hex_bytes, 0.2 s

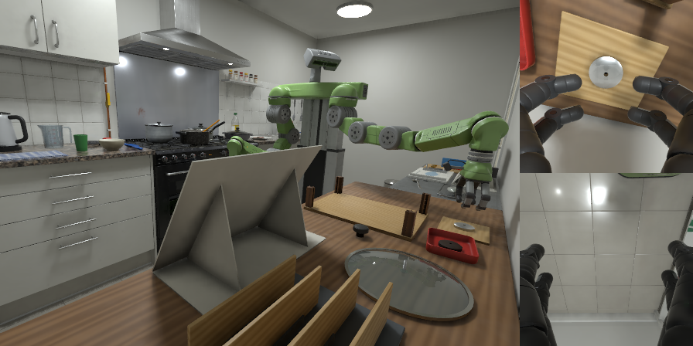R -123 422 1412, 0 100 0, 77 0 -64, 126, tips 18 -74 147, 18 74 147, -18 74 147, -18 -74 147. L 676 261 790, 0 100 1, 43 0 90, 47, tips 18 32 131, 18 -31 131, -18 -32 131, -18 31 130. Base. Camera 1192, 1 22 97, 100 -4 0

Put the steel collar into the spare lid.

8008008008008008000008008008008008008008008008008008008007FF8068C48008008009FC800800800800800800800800800800800800800800800
